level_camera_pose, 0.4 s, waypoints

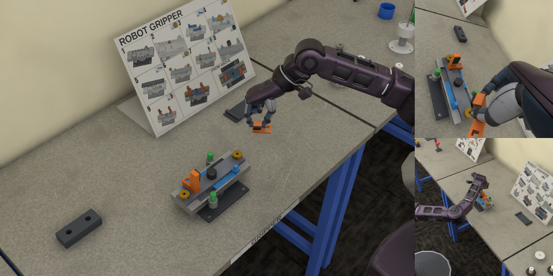R 119 832 906, -2 99 -12, -100 -1 8, 7, tips 13 25 104, 13 53 105, 6 38 53, -9 36 47, -18 35 42. Base. Camera 1046, 0 70 72, 100 0 0
R530708476498599488400499508007t500500500i500500500m500500500r500500500l500500500 B500500500

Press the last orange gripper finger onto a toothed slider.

R525708478488594468405498531000t502512497i502487496
